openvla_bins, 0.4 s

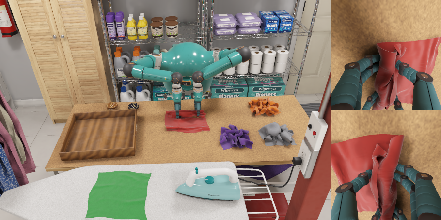R 76 19 1819, 4 88 47, 5 -47 88, 47, tips 0 -38 147, 12 29 148, -12 23 149. L 204 15 1808, 5 89 46, -5 46 -89, 26, tips 0 25 144, 12 -18 147, -12 -17 146. Base. Camera 1102, -5 -81 -58

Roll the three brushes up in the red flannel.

128 128 128 128 128 128 255 128 108 125 128 158 121 128 161 121 128 128 128 128 128 128 22 128 128 128 128 128 128 128 128 128 128 128 128
